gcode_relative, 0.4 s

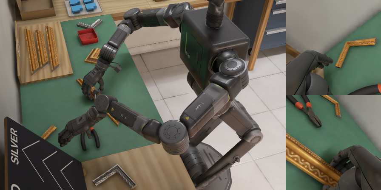R 480 -193 15, 0 0 -100, 94 35 0, 40, tips 16 19 124, 21 74 125, 4 74 125, -13 73 122, -28 72 109. L 618 95 62, 19 0 -98, -98 1 -19, 96, tips 15 12 123, 20 -104 125, 4 -106 125, -12 -107 122, -28 -104 102. Base. Camera 619 994 1109, -22 -69 -69, -95 31 0

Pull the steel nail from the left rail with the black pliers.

T1 G91 G1 X0.0 Y0.0 Z0.0 A0.0 B0.0 C0.0 S24.7
T1 M100 (thumb) -2.0 2.1 -1.0
T1 M100 (index) 0.0 -2.9 -1.1
T1 M100 (middle) -0.3 -3.1 -0.1
T1 M100 (little) -0.1 -2.0 0.0
